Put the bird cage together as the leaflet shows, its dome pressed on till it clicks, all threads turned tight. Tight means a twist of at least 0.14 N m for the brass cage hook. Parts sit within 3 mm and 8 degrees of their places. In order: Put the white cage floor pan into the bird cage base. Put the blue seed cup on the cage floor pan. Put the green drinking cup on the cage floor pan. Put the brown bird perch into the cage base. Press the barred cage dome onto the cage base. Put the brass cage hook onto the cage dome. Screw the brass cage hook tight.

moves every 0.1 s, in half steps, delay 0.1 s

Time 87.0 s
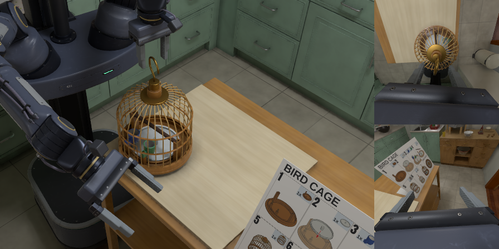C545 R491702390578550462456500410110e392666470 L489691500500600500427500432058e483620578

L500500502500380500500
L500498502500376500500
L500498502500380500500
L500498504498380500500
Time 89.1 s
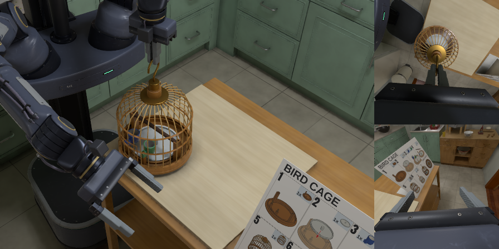C545 R491702390578550462456500410110e392666470 L489691500501600500581499442006e470618576

L498504504502622500500
L498504504500622500500
L498504504500622502500
L498504504502626502500
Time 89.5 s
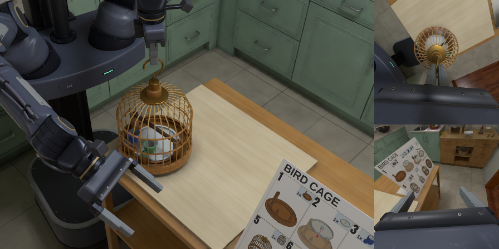C545 R491702390578550462456500410110e392666470 L489691500501600499506499400006e476619577

L498504504502624500500
L498504504502624500500
L498504504502622500500
L498504504502622500500
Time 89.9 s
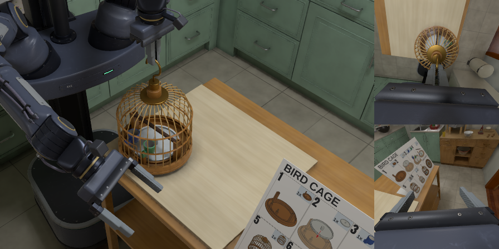C545 R491702390578550462456500410110e392666470 L489691500501600499426500433006e481620578

L498504504502622500500
L498504504502624500500
L498504506502622500500
L498504506502624500500
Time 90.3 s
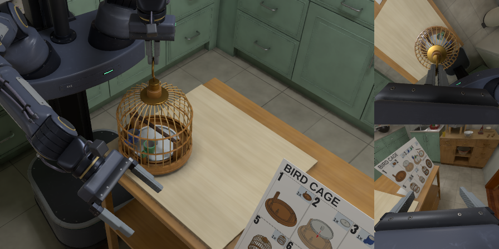C545 R491702390578550462456500410110e392666470 L489692500501600499401501516006e486621578

L498504506502622500500
L500504504502624500500
L500504504502626500500
L500504504502624500500
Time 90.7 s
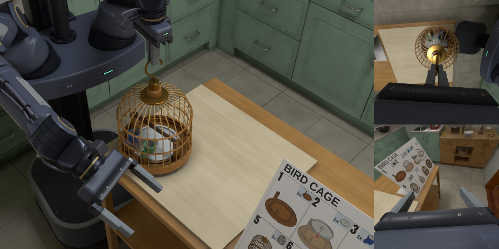C545 R491702390578550462456500410110e392666470 L489692500500600499451501587006e490623579

L498502504502622500500
L500502504500622500500
L500502504500624500500
L500502504500626500500
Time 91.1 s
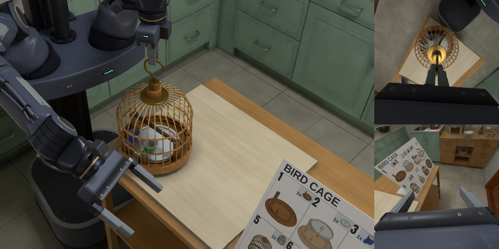C545 R491702390578550462456500410110e392666470 L489692500500600500537500593006e495625578

L500502504500614500540
L498502504500572500540
L498502504500526500540
L498502502500506500540
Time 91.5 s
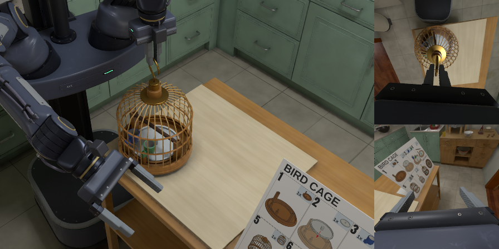C545 R491702390578550462456500410110e392666470 L489692500500600500586500551018e499627578

L500500502500500500532
hold
hold
hold
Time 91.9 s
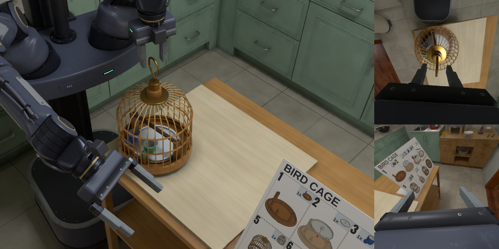C545 R491702390578550462456500410110e392666470 L489692500500600500586500550054e499627578

L500498502500492500500
L500498502500452500500
L500498502500406500500
L500498504500380500500
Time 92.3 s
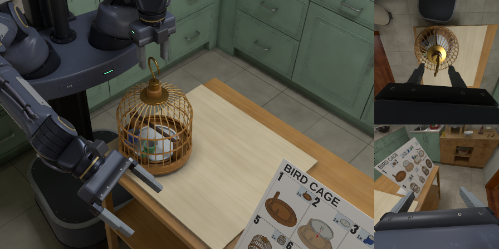C545 R491702390578550462456500410110e392666470 L489692500500600500572500569058e498627578

L500498504500380500500
L500500502500378500500
L500498502498378500500
L500498502500378498500
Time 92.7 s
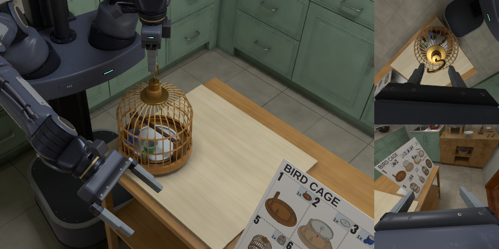C545 R491702390578550462456500410110e392666470 L489692500500600500491500600058e494624578

L498498504500378500500
L498500502500378500500
L500498502500378500500
L500498502500378500500
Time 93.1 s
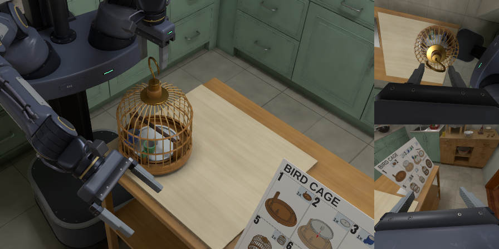C545 R491702390578550462456500410110e392666470 L489692500500600500417500556058e489622578

L500498502500376500500
L500500504498380500500
L500500504498380500500
L500498504500380500500
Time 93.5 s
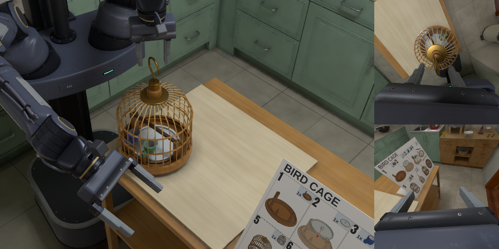C545 R491702390578550462456500410110e392666470 L489692500500600500405500469058e485621578

L498498502500378500500
L500498502500378500500
L500498502500378500500
L500498502500378500500
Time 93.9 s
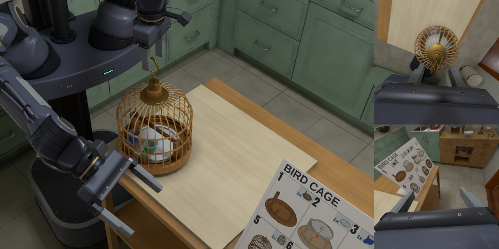C545 R491702390578550462456500410110e392666470 L489692500501600500464500407058e480620577

L500500502498378500500
L500498504498376500500
L500498504500380500500
L500498504500378500500e466498488
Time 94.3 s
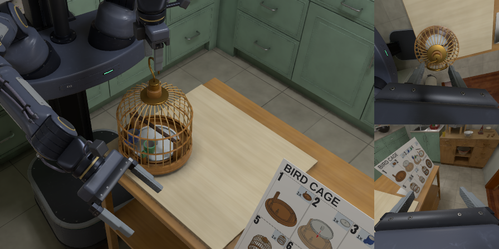C545 R491702390578550462456500410110e392666470 L489692500500600500551500414058e475619577

L500500502500376500476
L498500502498380500500
L500498502500386500460
L500498504500430500460
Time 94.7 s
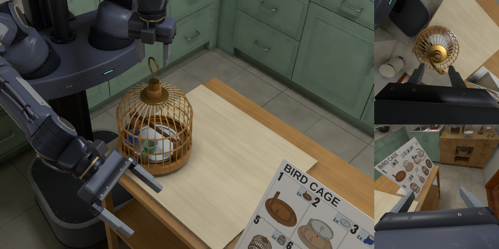C545 R491702390578550462456500410110e392666470 L489692500500600500599500486052e468618575

L500498504500474500460
L500498504500496500470
hold
hold
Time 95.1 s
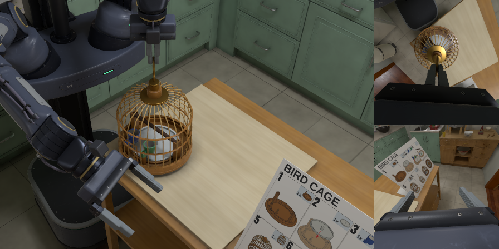C545 R491702390578550462456500410110e392666470 L489692500500600500600500507006e466618574

hold
hold
L498500502500550500500
L498502502500600500500
L498504502500622500500
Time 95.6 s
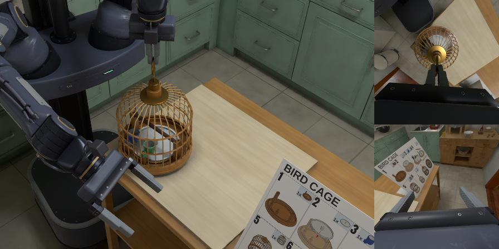C545 R491702390578550462456500410110e392666470 L489692500501600501599500484006e467618574

L498506502500624500500
L498506504500622502500
L498506504500622502500
L496506504502624502500
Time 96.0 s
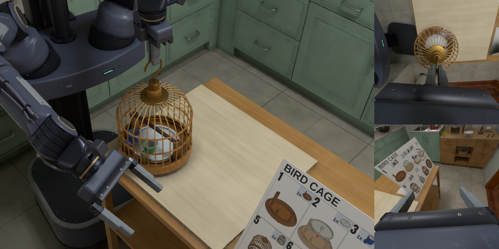C545 R491702390578550462456500410110e392666470 L489692500501600500550499413006e473618576

L496504504502626500500
L496506504502624500500
L498506504500624500500
L498506504502626502500
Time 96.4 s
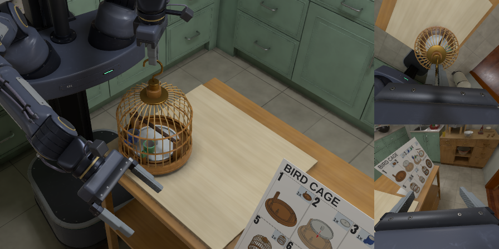C545 R491702390578550462456500410110e392666470 L489692500501600500464500407006e479619577

L498506504502624500500
L498506504502622500500
L498504506502624500500
L498504506502622500500
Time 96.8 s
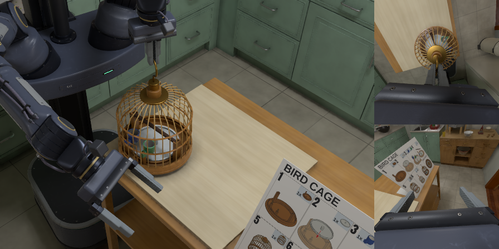C545 R491702390578550462456500410110e392666470 L489692500501600499404500471006e484620578

L500504506502624500500
L500504506502624500500
L500504506502622500500
L500504506502624500500
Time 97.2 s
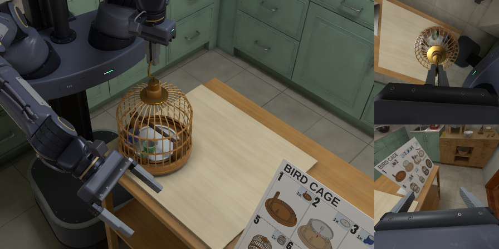C545 R491702390578550462456500410110e392666470 L488692500500600499417501556006e488622578

L502504506502624500500
L502504506502622500500
L500504506500624498500
L502504506500624498500
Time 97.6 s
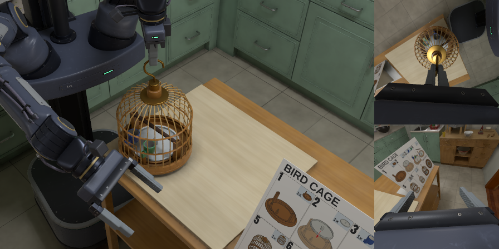C545 R491702390578550462456500410110e392666470 L488692500500600500493500600006e493624578

L502504504500624500500
L500504504502622500500
L500504504502616500540
L500504504500574500540
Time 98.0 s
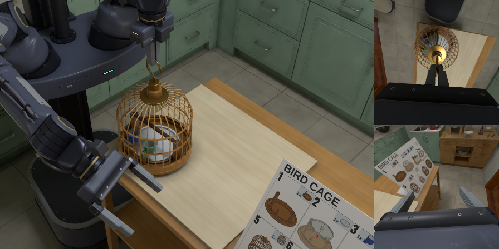C545 R491702390578550462456500410110e392666470 L489692500500600500573500569006e498626578

L500504502500530500540
L500504502500506500540
L500500502500500500536
hold
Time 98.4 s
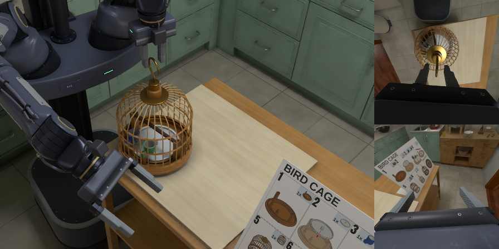C545 R491702390578550462456500410110e392666470 L489693500500600500587500550043e499627578

hold
hold
L500498502500492500500
L500498502500450500500
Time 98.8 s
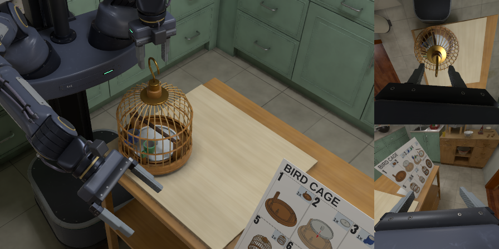C545 R491702390578550462456500410110e392666470 L489693500500600500586500551057e499627578

L500498504500406500500
L498498504500384500500
L500498502500376500500
L500498502498376500500
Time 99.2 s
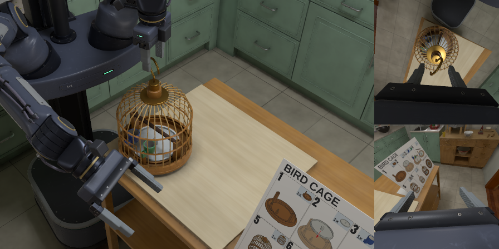C545 R491702390578550462456500410110e392666470 L489693500500600500535500594057e496625578

L500498502498378500500
L500498504500378500500
L500498502500380500500
L498498502500376500500
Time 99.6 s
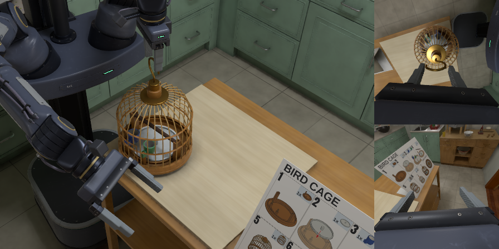C545 R491702390578550462456500410110e392666470 L489692500500600500450500586057e492623578

L498498502500376500476
L500498502500378500500
L500498502500386500460
L500498504500426500460
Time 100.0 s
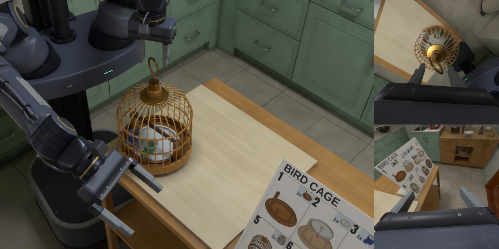C545 R491702390578550462456500410110e392666470 L489692500500600500401500514047e487621578

L500498504500474500460
hold
hold
hold
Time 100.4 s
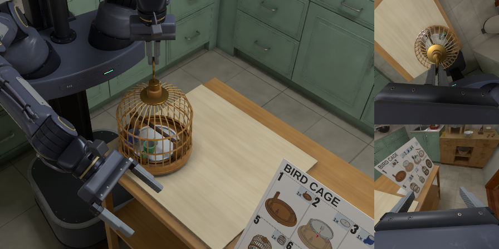C545 R491702390578550462456500410110e392666470 L489692500500600500400500492006e486621578

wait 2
L498500502500544500500
L498502502500588500500
L498504502500604500500
L498504502500608500500
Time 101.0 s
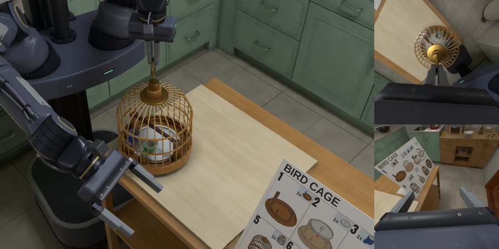C545 R491702390578550462456500410110e392666470 L489692500501600500403501523006e487621578

L498504502500606500500
L496504504502606500500
L496504504502608500500
L498504504502610500500
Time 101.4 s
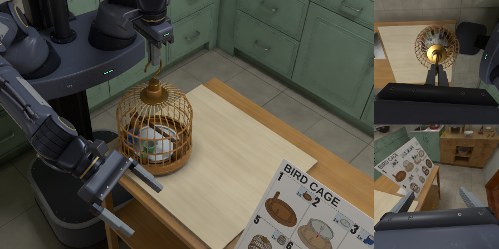C545 R491702390578550462456500410110e392666470 L489692500501600500446501584006e491623578

L498504502500610500500
L498504504500604500500
L498504504500590500500
L498504504502572500500
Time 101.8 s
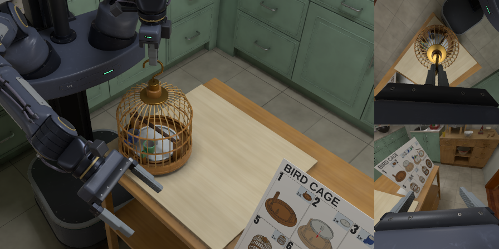C545 R491702390578550462456500410110e392666470 L489692500501600499522500598006e495625578

L498504504502564500500
L498504504502558502500
L498502504500538502500
hold
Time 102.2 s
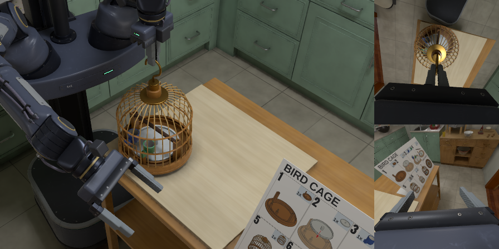C545 R491702390578550462456500410110e392666470 L489692500501600500564500577006e498626578

hold
hold
L502502506502504498500
L502502506502508498500
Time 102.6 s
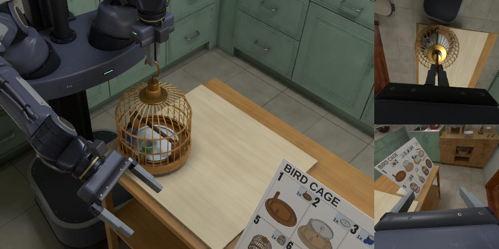C545 R491702390578550462456500410110e392666470 L488692500500600499569501572006e498626578

L500502504500510500500
L502502504500512500500
L502502504
hold
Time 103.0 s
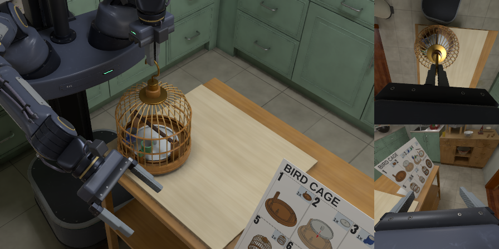C545 R491702390578550462456500410110e392666470 L488692500500600500573500568006e498626578

hold
L502502502500502500540
L502502502500502500540
L502502502500502500540
L502502502500502500540
L500502502500502500540
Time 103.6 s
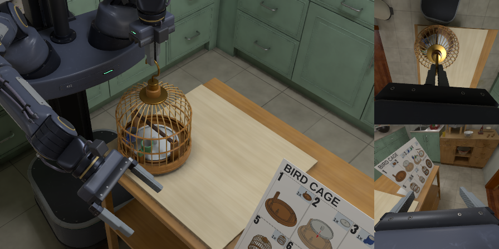C545 R491702390578550462456500410110e392666470 L489692500500600500574500568010e498626578

hold
hold
L500498504
L500486504
